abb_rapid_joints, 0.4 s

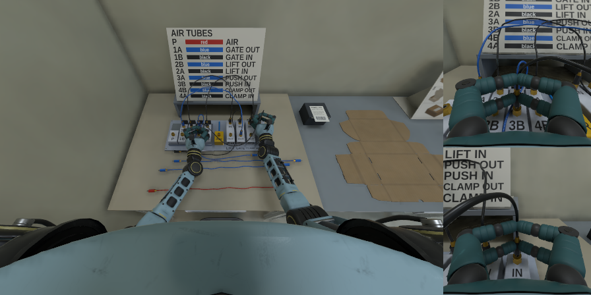R joints 8 1 -9 67 30 18 64, 638 -202 108, 100 0 0, 0 -100 0, 0, tips 19 -6 109, 19 6 108, -19 9 110, -19 -9 110. L joints -4 2 -24 80 60 28 34, 561 117 107, 100 -1 0, -1 -100 0, 0, tips 19 5 107, 19 -5 107, -19 -9 110, -19 9 110. Torso joints 817. Base. Head 0 60. Camera 119 0 680, 50 0 -87, 0 -100 0
T_ROB_R: MoveAbsJ [7.7,1.5,-8.9,66.8,29.7,18.0,64.0], vmax, fine, tool0;
T_ROB_R: g_MoveTo 0.0;
T_ROB_R: Set_thumb [18.6,-5.9,108.6];
T_ROB_R: Set_index [18.6,5.6,108.1];
T_ROB_R: Set_middle [-18.6,9.1,109.6];
T_ROB_R: Set_ring [-18.6,-9.0,109.7];
T_ROB_L: MoveAbsJ [-4.2,2.0,-23.8,80.2,59.7,27.5,33.5], vmax, fine, tool0;
T_ROB_L: g_MoveTo 0.0;
T_ROB_L: Set_thumb [18.6,4.7,107.3];
T_ROB_L: Set_index [18.6,-5.2,107.5];
T_ROB_L: Set_middle [-18.6,-9.2,109.9];
T_ROB_L: Set_ring [-18.6,9.3,109.9];
Set_torso [816.6];
Set_base [0.0,0.0,0.0];
Set_head [0.0,60.2];

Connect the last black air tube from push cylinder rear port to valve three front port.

T_ROB_R: MoveAbsJ [8.9,1.9,-9.7,64.1,29.7,19.3,64.9], vmax, fine, tool0;
T_ROB_R: g_MoveTo 0.2;
T_ROB_R: Set_thumb [18.6,5.0,98.7];
T_ROB_R: Set_index [18.6,-10.1,93.4];
T_ROB_R: Set_middle [-18.6,-8.8,92.7];
T_ROB_R: Set_ring [-18.6,9.1,92.7];
T_ROB_L: MoveAbsJ [-3.1,2.3,-24.5,78.0,59.3,28.5,34.9], vmax, fine, tool0;
T_ROB_L: Set_thumb [18.6,-4.3,99.3];
T_ROB_L: Set_index [18.6,8.8,94.5];
T_ROB_L: Set_middle [-18.6,9.9,92.8];
T_ROB_L: Set_ring [-18.6,-9.8,92.9];
Set_base [0.1,0.0,0.0];
Set_head [-0.1,60.2];
